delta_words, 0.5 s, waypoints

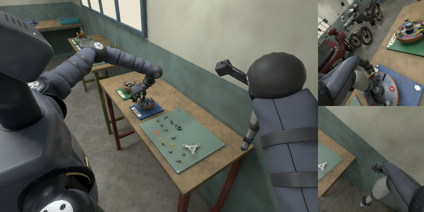R 247 316 303, 0 100 0, 83 0 56, 96, tips 15 -12 123, 21 106 124, 4 106 125, -13 107 122, -28 104 102. L -122 608 878, 0 100 0, 100 0 2, 22, tips 15 -29 125, 23 -66 125, 7 -66 126, -10 -43 56, -22 -42 51. Base. Camera 672, 0 60 80, 100 0 0

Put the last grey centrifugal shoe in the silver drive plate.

R right 0 L up 8 open 5t500505501i500500500m500500500r500500500l500500500 B500500500
